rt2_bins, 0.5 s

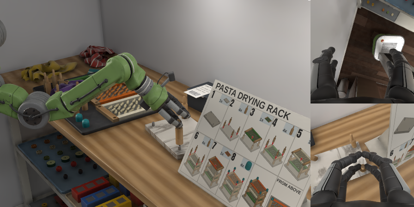R 407 -673 133, 46 -52 -72, -74 -67 0, 0, tips 18 -7 146, 18 6 146, -18 12 147, -18 -9 147. L 246 436 68, 0 0 -100, 0 -100 0, 126, tips 18 74 147, 18 -74 147, -18 -74 147, -18 74 147. Base. Camera -744 -1438 803, 73 55 -41, 58 -81 -5

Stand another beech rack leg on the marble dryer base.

0 129 128 114 128 128 128 255 128 127 128 128 128 128 128 128 128 128 128 128 128 128 128 128 128 128 0 128 128 128 128 128 128 128 128 128 128 128 128 128 128 128
